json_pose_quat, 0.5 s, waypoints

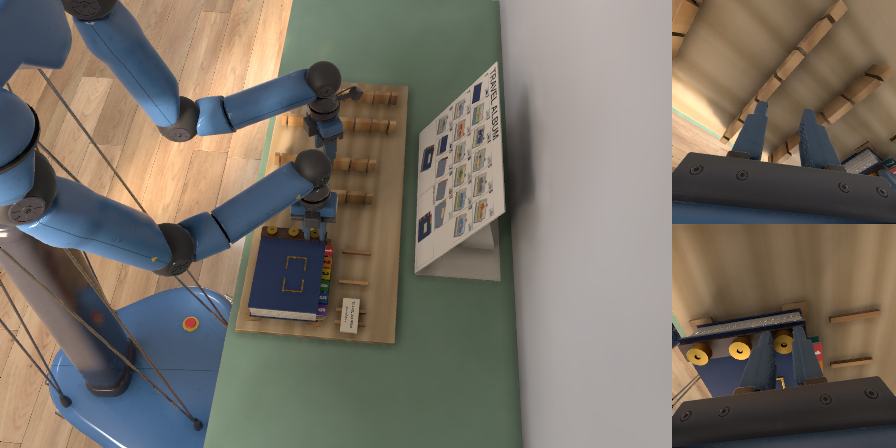R 470 82 76, 0 0 -100, 100 -5 0, 22. L 483 297 107, 1 0 -100, 46 -89 0, 37. Base. Camera 545 -805 1399, -2 57 -82, 100 4 0
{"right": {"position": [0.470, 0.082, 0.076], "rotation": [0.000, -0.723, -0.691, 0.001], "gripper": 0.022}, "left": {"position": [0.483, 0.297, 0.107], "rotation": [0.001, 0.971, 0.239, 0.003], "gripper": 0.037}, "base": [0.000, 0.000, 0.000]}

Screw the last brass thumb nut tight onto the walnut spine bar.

{"right": {"position": [0.470, 0.081, 0.077], "rotation": [0.001, -0.810, -0.587, 0.001], "gripper": 0.000}, "left": {"position": [0.482, 0.296, 0.107], "rotation": [-0.002, 0.971, 0.238, 0.001]}}
